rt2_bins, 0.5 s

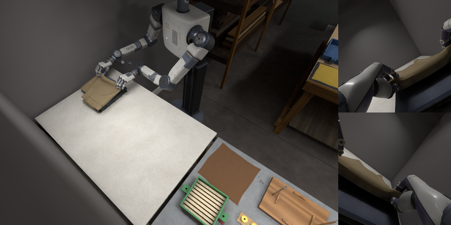R 584 -348 70, 65 17 -75, 72 19 67, 2, tips 16 43 122, 18 61 125, 3 60 126, -12 54 122, -28 55 110. L 523 -153 70, 68 0 -73, -72 -19 -67, 0, tips 19 -44 123, 29 -59 126, 3 -57 126, -12 -53 120, -28 -52 109. Base. Camera 792 897 1061, -35 -50 -80, -81 59 -2

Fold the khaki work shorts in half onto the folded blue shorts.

0 117 126 122 129 126 128 255 128 128 128 128 128 128 128 128 128 128 128 128 128 128 128 116 126 120 128 128 128 255 128 128 128 128 128 128 128 128 128 128 128 128 128 128 128 128 128 128
